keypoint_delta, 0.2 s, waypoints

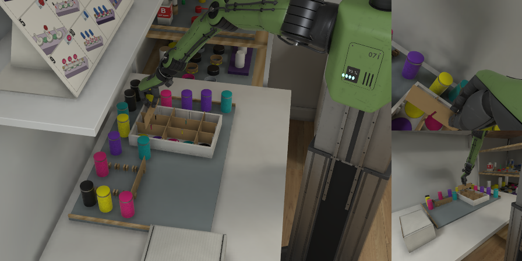R -162 1150 1454, 6 100 2, -97 5 23, 0, tips 15 39 125, 21 53 125, 4 54 125, -10 40 66. Base. Camera 1293, 0 66 75, 100 0 0

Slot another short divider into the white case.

R505512488497499514497498515t500506498i500495498m500497499r500500500 B500500500
